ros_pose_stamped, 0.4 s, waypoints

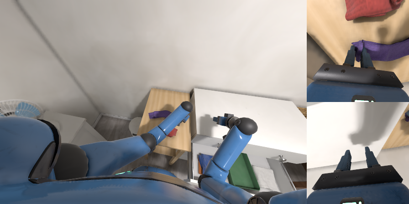R 506 -343 457, 59 0 -81, 1 100 0, 44. L 530 -108 313, 10 3 -99, 48 87 7, 21. Base. Head 11 52. Camera 103 15 1054, 61 12 -78, 20 -98 0
right_pose: {position: {x: 0.5065, y: -0.3425, z: 0.4567}, orientation: {x: 0.004, y: 0.951, z: -0.001, w: 0.309}}
right_gripper: {position: 0.0435}
left_pose: {position: {x: 0.5300, y: -0.1080, z: 0.3130}, orientation: {x: 0.250, y: 0.967, z: 0.025, w: 0.044}}
left_gripper: {position: 0.0210}
base: {forward: 0.0000, left: 0.0000, turn_left: 0.000}
head: {pan: 0.200, tilt: 0.900}

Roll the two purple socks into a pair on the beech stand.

right_pose: {position: {x: 0.5071, y: -0.3425, z: 0.4563}, orientation: {x: 0.004, y: 0.951, z: -0.001, w: 0.308}}
left_pose: {position: {x: 0.5332, y: -0.1029, z: 0.3096}, orientation: {x: 0.250, y: 0.967, z: 0.038, w: 0.046}}
left_gripper: {position: 0.0135}
base: {forward: -0.0001, left: 0.0000, turn_left: 0.000}
